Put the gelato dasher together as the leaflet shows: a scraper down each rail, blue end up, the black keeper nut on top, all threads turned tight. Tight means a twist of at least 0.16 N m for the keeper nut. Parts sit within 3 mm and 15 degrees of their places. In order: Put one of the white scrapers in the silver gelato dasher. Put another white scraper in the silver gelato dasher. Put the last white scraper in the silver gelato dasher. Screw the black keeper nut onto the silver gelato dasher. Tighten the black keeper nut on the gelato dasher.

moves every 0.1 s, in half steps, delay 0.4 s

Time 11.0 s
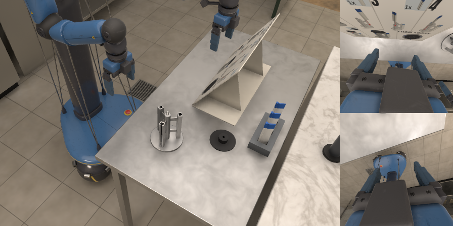C550 R464695447500600500439500421094e399661486 L556676491500600500439500421094e498642540

hold
L494498498498500499500
L486498498497500497500
L470498495493500494500
L455496491489500488500
L445494488487500488500
L441494487485500487500
L453496490487500488500
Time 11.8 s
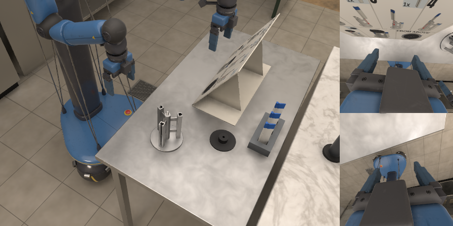C550 R465695447500600500439500421094e399661486 L553676490502600497439499421094e495644542

L468498495492500493500
L485498496497500497500
hold
L500500500
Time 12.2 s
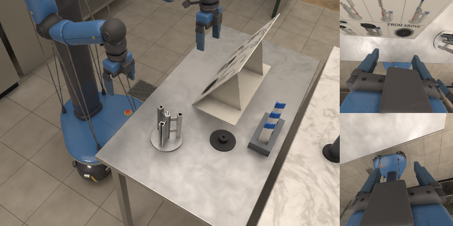C550 R464695447500600500439500421094e399661486 L541675488512598487439497421094e484652547

hold
hold
B500501497
B501505490
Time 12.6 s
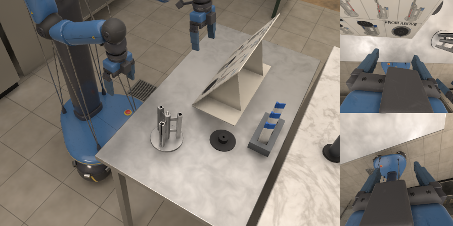C550 R464695447500600500439500421094e399661486 L539675487514598486439497421094e482653548

B502509481
B503514471
B504518463
B505523454
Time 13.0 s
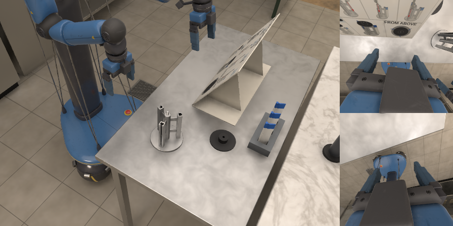C550 R463695446500600500438500421094e399661486 L539675486514598485438497422094e483653548

B506526446
B507529439
B508531434
B508533429
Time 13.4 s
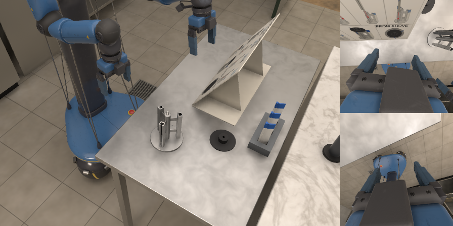C550 R458695446500600500430500429094e399661493 L537675477512598484430497429094e489653544

B509535425
B510537422
B510538421
B509537420
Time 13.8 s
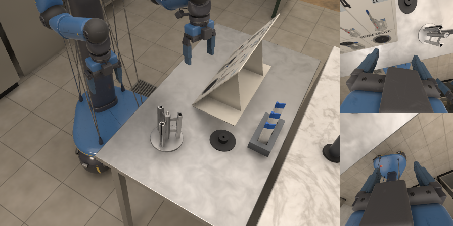C550 R448695446500600500417500444094e399661504 L532675460508598482417497444094e498653536

B509537421
B510536423
B509535426
B508532430
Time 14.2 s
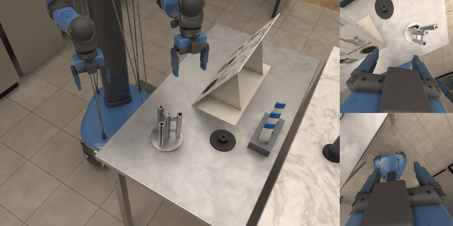C550 R437695449500600500406500466094e403661516 L522675443504598480406497466094e506653524

B507530436
B507527443
B506524450
B504520457
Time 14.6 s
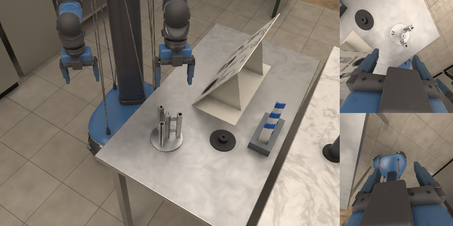C550 R427695453500600500401500488094e409661527 L508675428499598480401497488094e512653512

B503516466
B502512475
B502508484
hold
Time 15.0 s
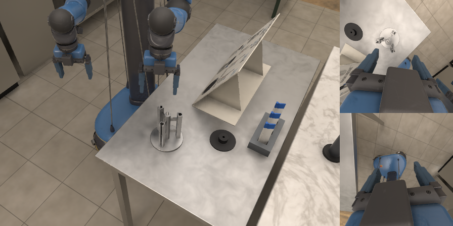C550 R421695458500600500400500504094e415661534 L497675420496598481400497504094e514653502

hold
hold
hold
hold
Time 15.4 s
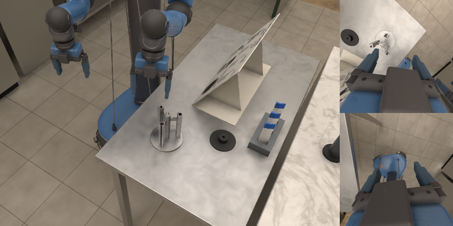C550 R419695460500600500400500509094e417661536 L493675418495598481400497509094e514653499

hold
hold
L511502499500496500460
L524506497502490501460
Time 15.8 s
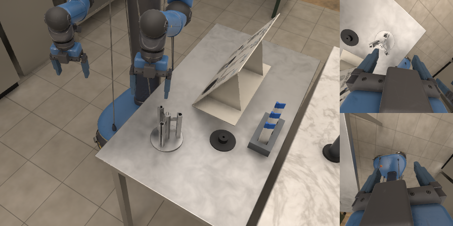C550 R418695460500600500400500509094e417661536 L493675418495598481400497509094e514653499

L548510493504480501460
L570514489505470504460
L589520486505460504460
L602522486506456502469
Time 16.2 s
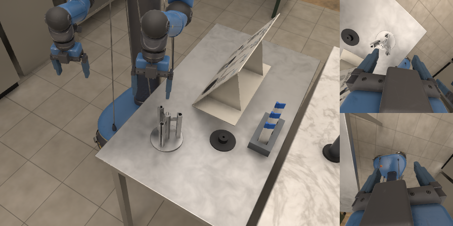C550 R419695460500600500400500509094e417661536 L495676418496598481400497506086e515653499

L606524485506454502500
L607524483506452502500
L606522485504452499500
L606520487504454499500
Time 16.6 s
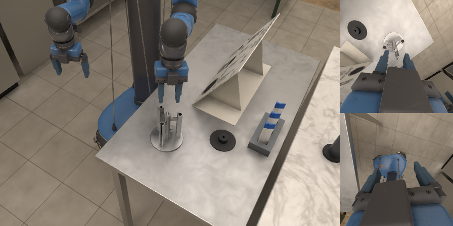C550 R419695460500600500400500509094e417661536 L514680415498599484403495478028e521652498

L607520490504454499500
L609520490504452499500
L608518494502452499500
L609516496501452498500
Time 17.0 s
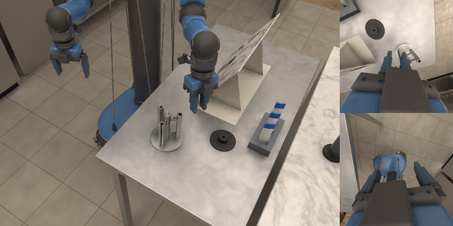C550 R419695460500600500400500509094e417661536 L537685412502599489417495444026e528651494

L608514500502452499500
L608512500503454497500
L610510503501454496500
L607510506499454496500
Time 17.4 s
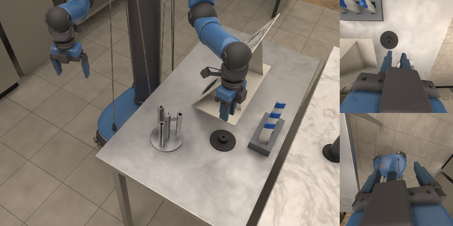C550 R419695460500600500400500509094e417661536 L562689410506600493443497418026e537647490

L596510505499458496500
L580508505501464496500
L555504504501476496500
L532502503499486498500
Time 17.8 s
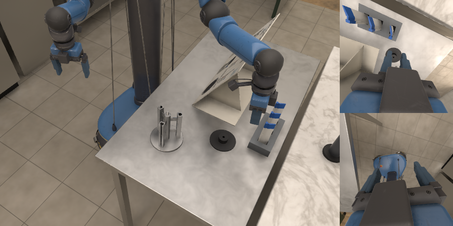C550 R419695460500600500400500509094e417661536 L585692410509600497475499403026e547641485

L514500502
hold
hold
hold
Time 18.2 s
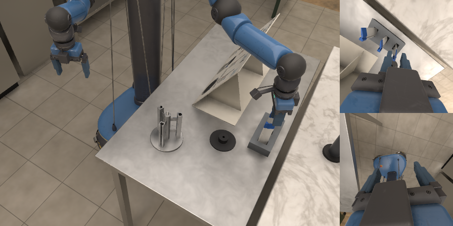C550 R419695460500600500400500509094e417661536 L599694411512599499495500400026e554637482

hold
L501514498
L501532496
L501554498
L501570498
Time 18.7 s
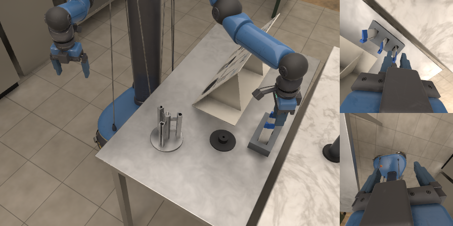C550 R419695460500600500400500509094e417661536 L599694411512599499495500400026e554637482

L500562500501500498500
L500540500
L500518500500500500500
hold
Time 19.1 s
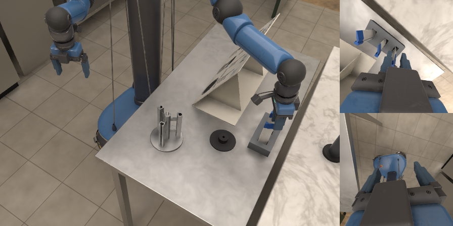C550 R419695460500600500400500509094e417661536 L599703411512599499495500400026e555635481

hold
L499500502500500500474
hold
hold
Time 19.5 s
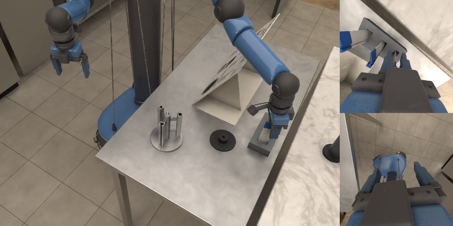C550 R419695460500600500400500509094e417661536 L599710411512599500495500400026e555633479

hold
hold
hold
hold
hold
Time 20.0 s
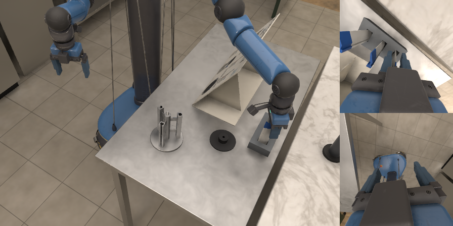C550 R419695460500600500400500509094e417661536 L599710411512599500495500400016e555634479

L500484500
L500466500
L496444499
L487430500500504500500
L463430498502516501500
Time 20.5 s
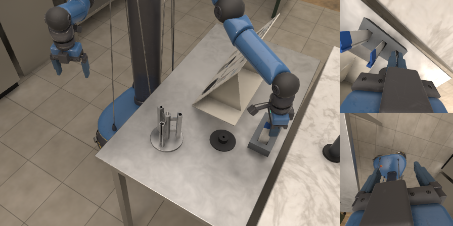C550 R419695460500600500400500509094e417661536 L599710411512599500495500400007e555634480

L437440496501528502500
L414444494501536502500
L400444494501542502500
L392444491503544503500
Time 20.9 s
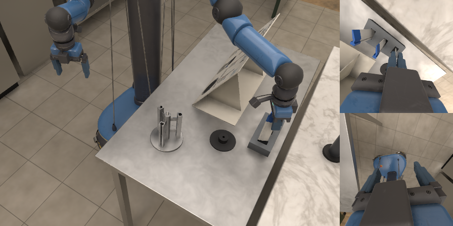C550 R419695460500600500400500509094e417661536 L597697411512599499492500400007e552637482

L390448491503546503500
L390456491501548502500
L389462488499548504500
L389470487499548502500
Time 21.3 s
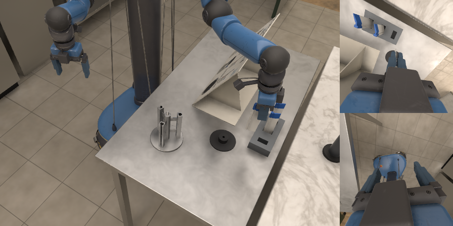C550 R419695460500600500400500509094e417661536 L578685409511599496465500406007e543642484

L390476485501550502500
L388484484499550502500
L389488482498548501500
L387494482498550499500
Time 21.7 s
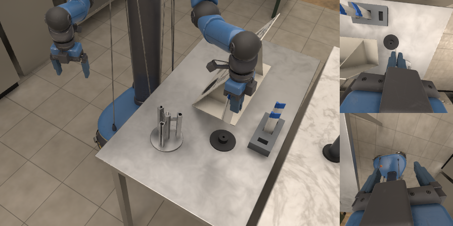C550 R419695460500600500400500509094e417661536 L554675407507600494434500425007e534644484

L389496482498548499500
L399496483498544499500
L413496485498540499500
L431506488498530499500
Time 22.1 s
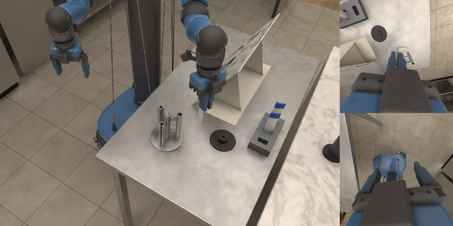C550 R419695460500600500400500509094e417661536 L530672403504599491411500455007e524643483

L448514493498522501500
L470518495
L486520498500504500500
L496514501
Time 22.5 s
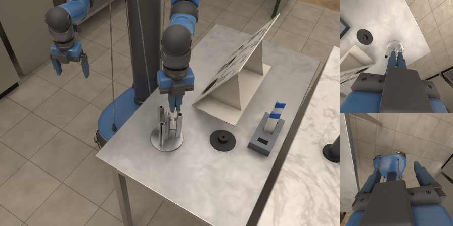C550 R419695460500600500400500509094e417661536 L508672400502599489401500485007e516641481

hold
hold
hold
hold
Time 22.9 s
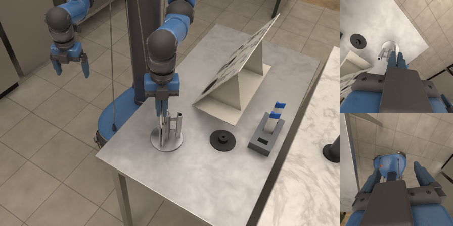C550 R419695460500600500400500509094e417661536 L502676399501599488400500493007e514642481

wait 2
L500500500
L500504500
L500508500
L500510500
L500510500
L502510501
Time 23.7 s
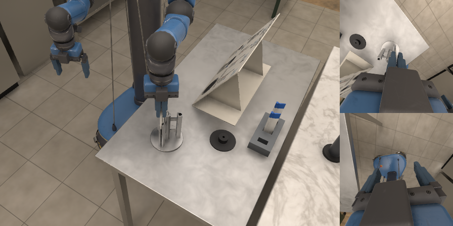C550 R419695460500600500400500509094e417661536 L502676399501599488400500493007e515642481

L502506501
L499502502
hold
hold
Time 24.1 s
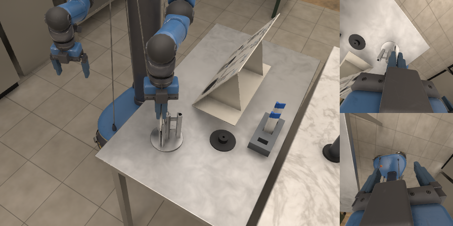C550 R419695460500600500400500509094e417661536 L502679399501599488400500493007e515642482

hold
hold
L500514500
L500532500
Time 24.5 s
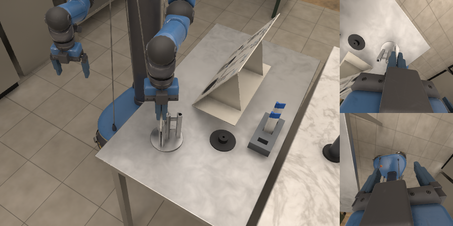C550 R419695460500600500400500509094e417661536 L502679399501599488400500493007e515642482

L502556501
L502576499
L500586500499500502500
L500588500
L500578500
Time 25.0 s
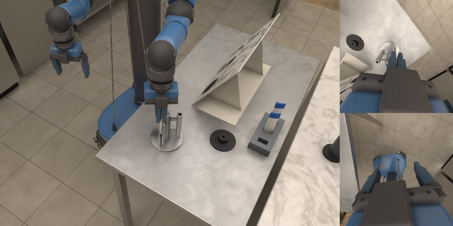C550 R419695460500600500400500509094e417661536 L503686399501599488400500493007e515643483

L500560500
L500536500
L500518500
hold
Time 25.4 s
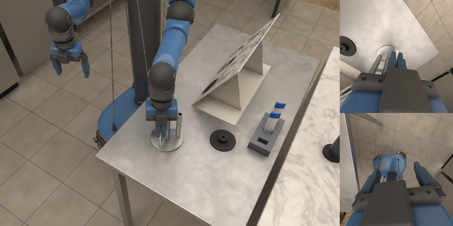C550 R419695460500600500400500509094e417661536 L503705399500599489400499493007e515644484

hold
hold
L502500501500498500519
hold
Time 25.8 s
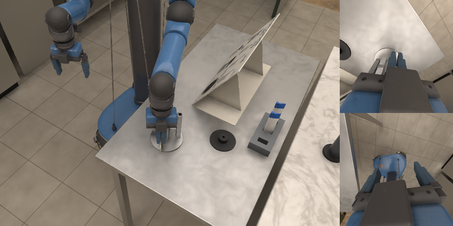C550 R419695460500600500400500509094e417661536 L503710399500599488400499493007e515644484

hold
hold
hold
hold
hold
